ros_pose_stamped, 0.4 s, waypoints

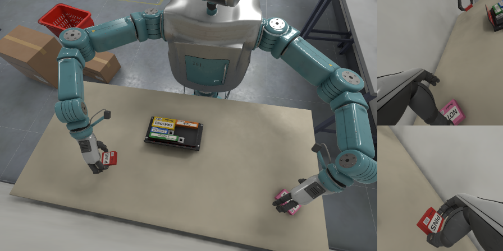R 646 -318 98, -1 0 -100, 95 30 -1, 46, tips 15 15 125, 21 76 125, 4 76 125. L 648 356 88, 0 0 -100, -74 67 0, 96, tips 16 19 119, 21 -108 123, 5 -108 124. Base. Camera 745 48 745, -41 -11 -91, -18 98 -4
right_pose: {position: {x: 0.6457, y: -0.3183, z: 0.0979}, orientation: {x: -0.590, y: -0.808, z: 0.003, w: 0.002}}
right_gripper: {position: 0.0460}
right_thumb: {thumb_x: 0.0153, thumb_y: 0.0150, thumb_z: 0.1245}
right_index: {index_x: 0.0213, index_y: 0.0761, index_z: 0.1252}
right_middle: {middle_x: 0.0037, middle_y: 0.0760, middle_z: 0.1252}
left_pose: {position: {x: 0.6485, y: 0.3563, z: 0.0882}, orientation: {x: -0.408, y: 0.913, z: -0.002, w: 0.001}}
left_gripper: {position: 0.0960}
left_thumb: {thumb_x: 0.0155, thumb_y: 0.0191, thumb_z: 0.1191}
left_index: {index_x: 0.0210, index_y: -0.1075, index_z: 0.1234}
left_middle: {middle_x: 0.0046, middle_y: -0.1076, middle_z: 0.1241}
base: {forward: 0.0000, left: 0.0000, turn_left: 0.000}

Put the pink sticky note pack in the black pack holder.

right_pose: {position: {x: 0.5991, y: -0.2541, z: 0.1109}, orientation: {x: -0.461, y: -0.887, z: 0.005, w: 0.008}}
right_gripper: {position: 0.0319}
right_thumb: {thumb_x: 0.0161, thumb_y: 0.0256, thumb_z: 0.1237}
right_index: {index_x: 0.0212, index_y: 0.0700, index_z: 0.1243}
right_middle: {middle_x: 0.0038, middle_y: 0.0709, middle_z: 0.1240}
left_pose: {position: {x: 0.6534, y: 0.3717, z: 0.0538}, orientation: {x: -0.409, y: 0.913, z: 0.000, w: 0.003}}
left_gripper: {position: 0.0856}
left_thumb: {thumb_x: 0.0155, thumb_y: 0.0090, thumb_z: 0.1242}
left_index: {index_x: 0.0209, index_y: -0.0890, index_z: 0.1253}
left_middle: {middle_x: 0.0036, middle_y: -0.0889, middle_z: 0.1251}
base: {forward: 0.0001, left: -0.0001, turn_left: 0.000}
